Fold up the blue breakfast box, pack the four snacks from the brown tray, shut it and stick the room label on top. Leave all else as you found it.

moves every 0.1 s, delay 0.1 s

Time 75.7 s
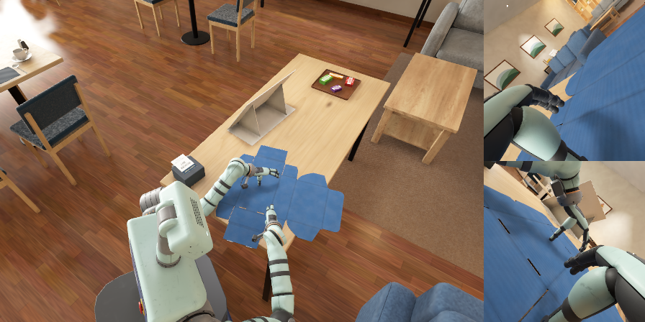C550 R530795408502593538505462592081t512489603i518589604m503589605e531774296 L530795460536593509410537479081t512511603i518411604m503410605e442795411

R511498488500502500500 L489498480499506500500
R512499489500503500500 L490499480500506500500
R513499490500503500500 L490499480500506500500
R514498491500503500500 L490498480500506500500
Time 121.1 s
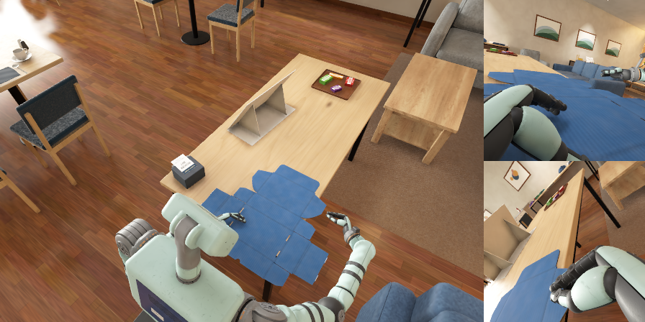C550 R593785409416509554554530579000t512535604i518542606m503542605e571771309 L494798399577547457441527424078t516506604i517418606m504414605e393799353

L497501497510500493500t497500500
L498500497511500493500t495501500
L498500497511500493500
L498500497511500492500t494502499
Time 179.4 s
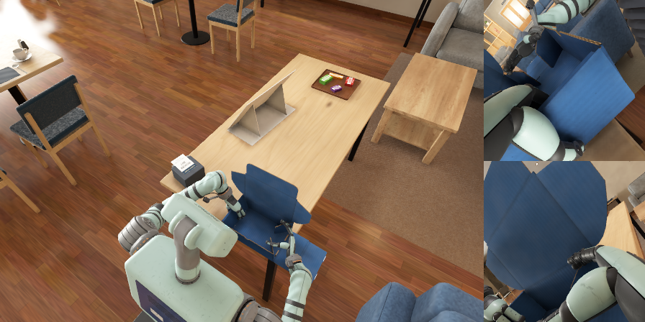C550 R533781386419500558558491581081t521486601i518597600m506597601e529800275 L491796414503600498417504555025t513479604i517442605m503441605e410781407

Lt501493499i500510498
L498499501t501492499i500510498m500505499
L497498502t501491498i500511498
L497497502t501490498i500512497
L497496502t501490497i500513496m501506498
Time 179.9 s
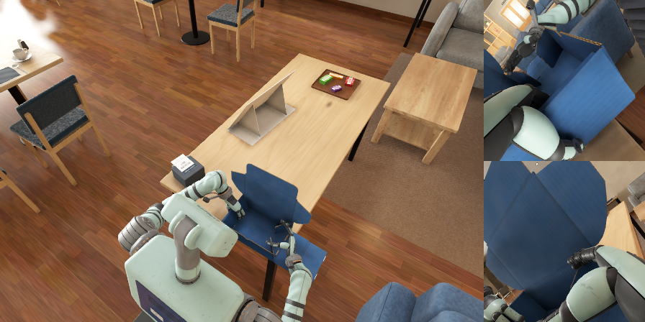C550 R533782386419500558558491581081t521486601i518596600m506596601e529800275 L491796414503600497417504555023t513478604i518442605m503441605e410780407

L497496502501500500500t500490497i499514496m501507498
Lt500489497i499515496
Lt500488496i499516495m500508497
L498498501t501487496
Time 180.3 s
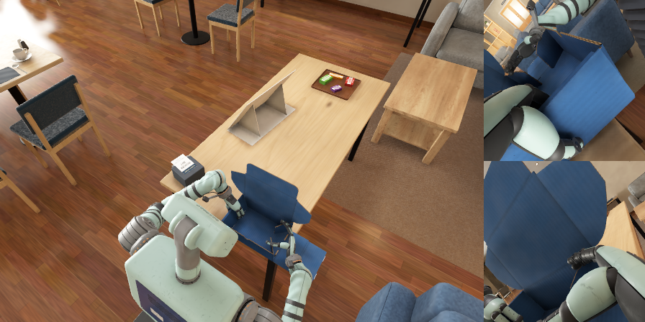C550 R533781386419500558558491581081t521486601i518596600m506596601e529800275 L491795415503600498417504555022t513477603i517442605m504441605e409780408

Lt501486496i500517495m500508497
Lt501485495m500509497
Li499518494
Lt501484494
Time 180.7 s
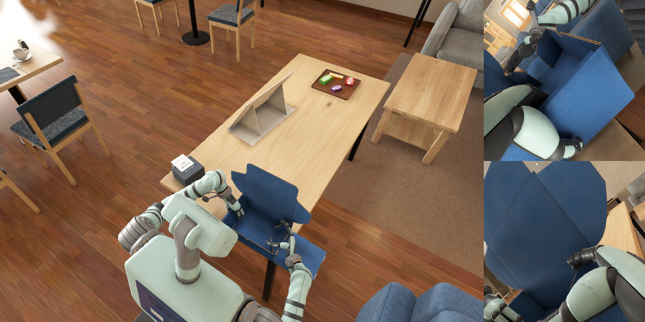C550 R533781386419500558558491581081t521486601i518596600m506596601e529800275 L491795415503600498417504555019t513476603i518444605m504443605e409780408

Lt501483494i499517494
Lt502479492i500520493m500510496
Lt502479492i500520493m500510497
Lt502477491i499520493m500510497
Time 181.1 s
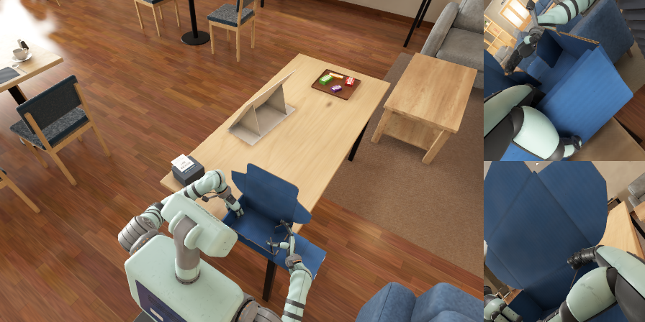C550 R533781386419500558558491581081t521486601i518596600m506596601e529800275 L490795415503600498417504555013t513474603i518449604m504447604e409780408

R501502499 Lt502477491
Lm500505499
Lt503479491i502515494m500506499
hold
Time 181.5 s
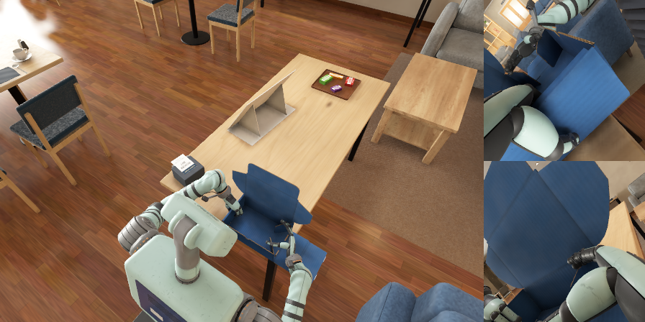C550 R533781386419500558558490581081t521486601i518596600m506597600e529800275 L490795415503600498417504555004t512470603i514454604m503453603e409780408

Lt504477490i502517494m501507498
hold
L500497499t503476489i500517492m501508496
hold
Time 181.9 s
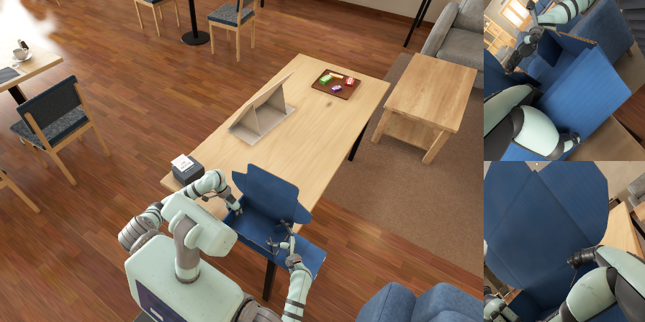C550 R533781386419500558558490581081t521486601i518596600m506597601e529800275 L490795415503600498417504555004t514471603i520455605m504454604e409780408

hold
L500498499
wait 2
L500504499t501480492i497513494m500506497e503505496
L500509500t500484494i497511495m500505498e503507493
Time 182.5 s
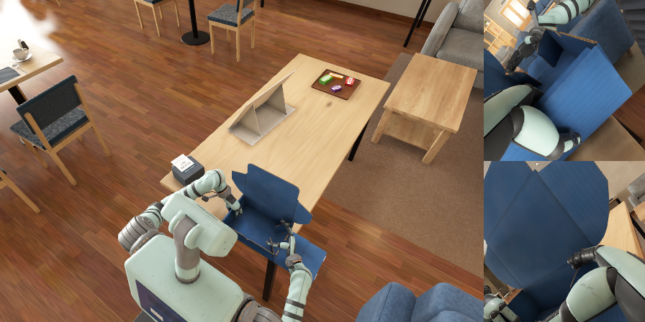C550 R533781386419500558558490581081t520486601i518596600m506597601e529800275 L490795415503600498417504555004t514471603i520455605m504454604e409781407

L500509499t500486495i497509496m500504498e502505494
L500511500t499488496i497507497m500503499e501505494
L500513500t500489497i498506498m500502499e501506494
L500514500t501490497i499508497m500502500e501507494
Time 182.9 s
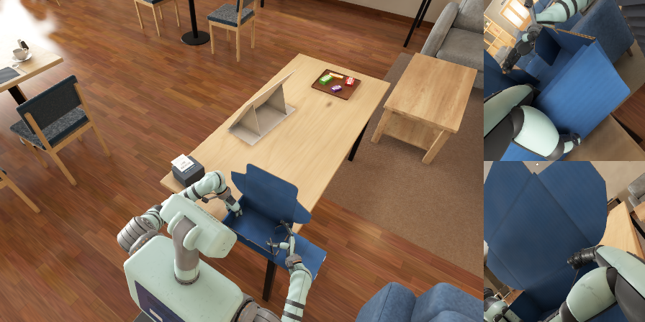C550 R533781386419500558558491581081t520486601i518596600m506597601e529800275 L490798415503600498417504555005t513472603i518455605m504454603e409782405

L500511500i499507497
L500512500t501490497m500501500
hold
Lt501491498
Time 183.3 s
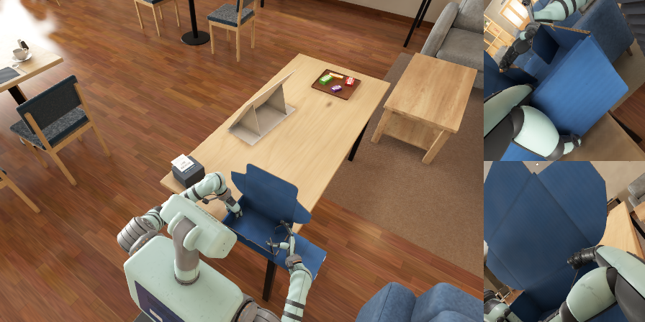C550 R532781386419500558558490581081t520486601i518596600m506597601e529800275 L490799415503600498417504555005t513473603i517456604m504454604e410783405

Li500506498
hold
hold
R508487494500500500500t493515505i500483506m497486505 L499507501t500495499i499503499
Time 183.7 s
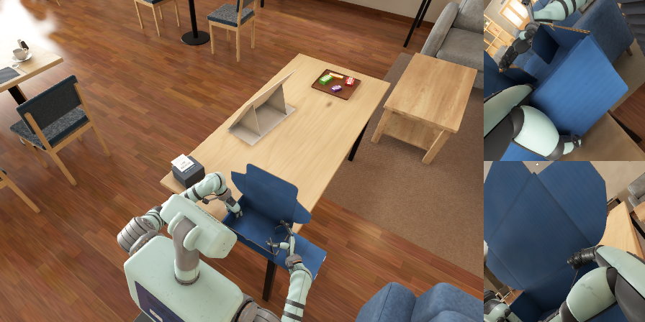C550 R533781385419500558558491581081t519486601i518596600m505596601e529800275 L490799415503600498417504555005t513473604i518456605m504455604e410783405

R516474486499501499500t494526506i500476507m498482505 L499503501t500500499i499500500m500501500
R523477476498502497500t498536504i499472505m499481503e517490480 L499500501t500501500i500499500m500499500
R526488467497502496500t500531500i499479502m500487501 L499496500t500502500i500499500m500498500
R520494471498502497500t499484497i500509499m500503500 L499492499t500502500i500498500m500497500
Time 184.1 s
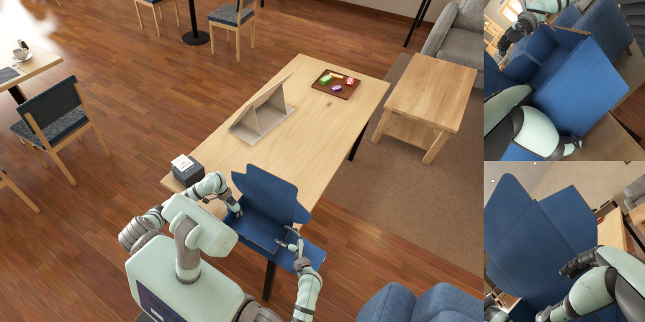C550 R543774374421507560560492580037t514521606i517566607m504575605e537796265 L491798415503600498417503555009t513475604i518454605m504453604e409782406

R509496485t499477498 Lt500502500i500497500m500497500
R501498496t499484498i501508498m500500499 Lt500508500i500488500m500489501
Rt500493499i500504499m500501500 L499499500t500509500i500487500m500488501
Rt500496499i500503499m500502500 Lt500506500i500489500m500490500
